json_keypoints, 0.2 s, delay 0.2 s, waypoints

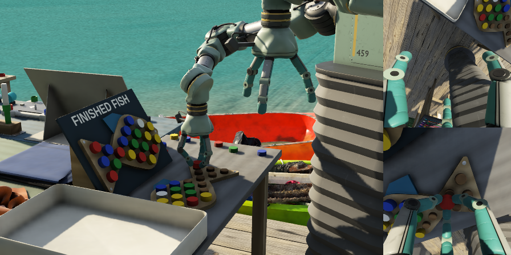R 362 -402 55, 0 0 -100, -89 46 0, 23, tips 0 -19 146, 16 10 146, -18 10 146. L 453 -7 340, 0 0 -100, 0 -100 0, 142, tips 0 82 147, 71 -41 147, -71 -41 147. Base. Camera 1198 739 601, -56 -78 -30, -81 58 -1
{"right": {"points": [362.5, -401.8, 174.9, 381.3, -411.8, 54.8, 343.1, -392.2, 54.9], "thumb": [0.0, -19.1, 145.9], "index": [16.1, 10.0, 145.8], "middle": [-17.9, 9.5, 145.6]}, "left": {"points": [452.9, -7.2, 460.0, 452.7, -88.0, 339.8, 452.6, 74.1, 340.2], "thumb": [0.0, 82.0, 146.6], "index": [71.1, -41.0, 146.5], "middle": [-71.1, -41.1, 146.5]}, "base": [0.0, 0.0, 0.000]}

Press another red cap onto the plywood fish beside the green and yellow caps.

{"right": {"points": [417.8, -306.8, 174.9, 431.3, -312.9, 54.9, 405.4, -301.0, 54.8], "thumb": [0.0, 3.9, 133.5], "index": [-12.0, -6.9, 126.5], "middle": [10.5, -6.0, 126.3]}, "left": {"points": [452.5, -6.8, 459.3, 452.4, -87.7, 339.2, 452.3, 74.4, 339.4]}, "base": [0.1, 0.1, 0.001]}
